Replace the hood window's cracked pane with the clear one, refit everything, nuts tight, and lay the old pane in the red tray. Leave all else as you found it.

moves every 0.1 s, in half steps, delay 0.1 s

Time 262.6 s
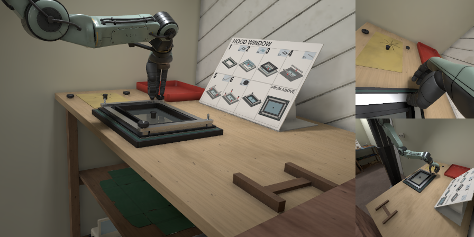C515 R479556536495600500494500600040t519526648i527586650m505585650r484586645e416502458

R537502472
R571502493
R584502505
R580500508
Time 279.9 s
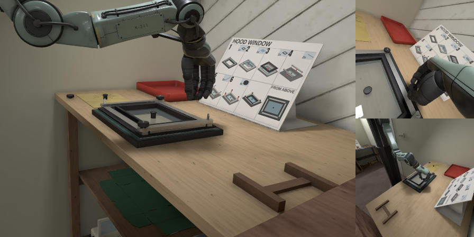C515 R517546490500600501542499591021t520535648i528576650m505574650r484570645e425501441

R543504430498492500500
R531510449500494500500
R517520474
R507520493
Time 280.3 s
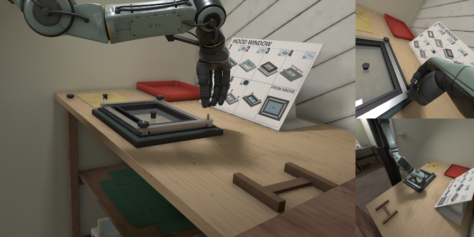C515 R526548476500600501536500593021t520535648i528576650m505574650r484570645e434495435

R500512498t500505499
Rm500497499
Rt500504499i499497500
Rt500505499
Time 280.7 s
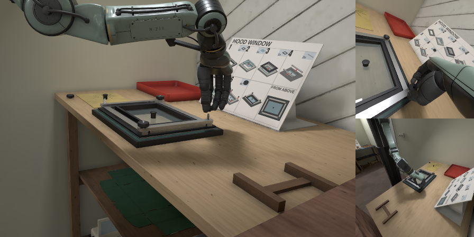C515 R526550476500600500537500593022t520535649i528576650m505574650r484570645e434494435

R500502500i500498499
R502506500
R504508498
R504508500
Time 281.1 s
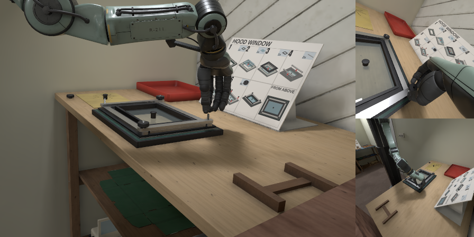C515 R526551476500600500537500593022t520534649i527576649m505574650r484570645e434494435

R500506502
R496502502
R496502498
R498502496
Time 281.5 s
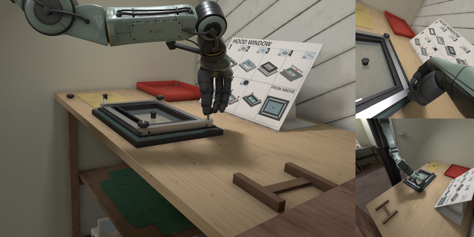C515 R526552476500600500537500593022t520535649i528576649m505574650r484570645e434494435

R500502496
R504502500
R504504502
R500506502
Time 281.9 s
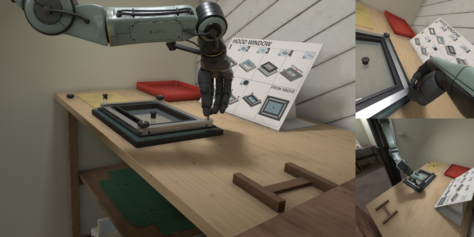C515 R526553475500600500537500593022t520535649i528576649m505574650r484570645e435494435

hold
R500502500
hold
hold
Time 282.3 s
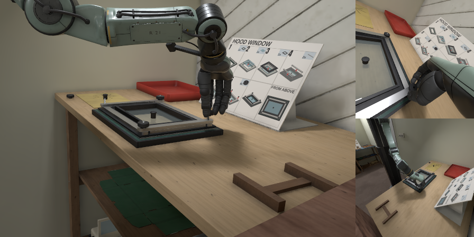C515 R526553475500600500537500593022t520535649i528576649m505574650r484570645e435494435

R500508500t500504499m500498499
R500514500t500501500i500499500m500499500
R500510500t500499500i500501500m500501500
R500504500r500501500
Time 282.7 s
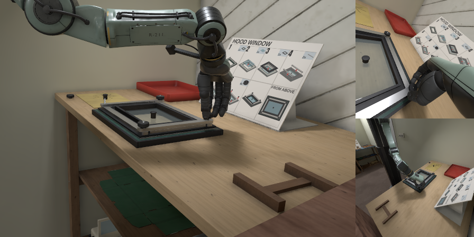C515 R526555476500600500537500593023t520533649i528577650m505574650r484570645e435494435

Rt500499500i500501500m500501500r500502500
R502500500i500501500m500502500
R518500502502500504500t500497500i500503500m500504500r500504500
R534498503501500506500t499493500i500507500m500508500r500509500
R540496504503500506500t499492499i500508500m500510499r500513500
